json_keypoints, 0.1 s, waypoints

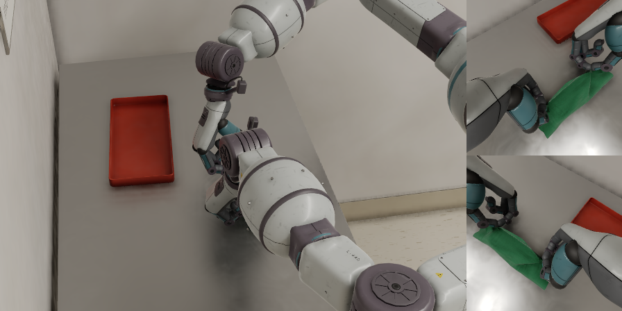R 667 -283 27, -52 14 -84, 84 25 -48, 0, tips 23 51 133, 28 66 135, 9 56 79. L 664 -113 24, -52 -15 -84, -85 23 48, 0, tips 24 -51 133, 28 -65 134, 9 -56 79. Base. Camera 873 1093 1135, -11 -78 -61, -99 15 -1
{"right": {"points": [729.0, -300.5, 127.6, 658.3, -285.9, 31.3, 675.1, -280.8, 21.8], "thumb": [22.8, 50.8, 132.6], "index": [28.3, 65.6, 135.2], "middle": [8.7, 55.9, 78.8]}, "left": {"points": [726.3, -94.6, 125.2, 655.5, -110.7, 29.2, 672.4, -115.3, 19.6], "thumb": [23.6, -50.7, 132.9], "index": [28.0, -64.9, 133.9], "middle": [8.6, -55.9, 78.5]}, "base": [0.0, 0.0, 0.000]}

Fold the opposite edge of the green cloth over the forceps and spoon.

{"right": {"points": [733.3, -300.5, 126.3, 662.2, -285.8, 30.2, 679.1, -280.9, 20.5], "thumb": [25.8, 58.5, 128.1], "index": [29.5, 57.3, 130.2], "middle": [8.8, 55.7, 79.1]}, "left": {"points": [731.2, -94.4, 123.6, 659.7, -110.4, 28.0, 676.7, -114.7, 18.1], "thumb": [25.7, -58.9, 128.2], "index": [29.2, -57.1, 129.8]}, "base": [-0.3, 0.0, 0.000]}
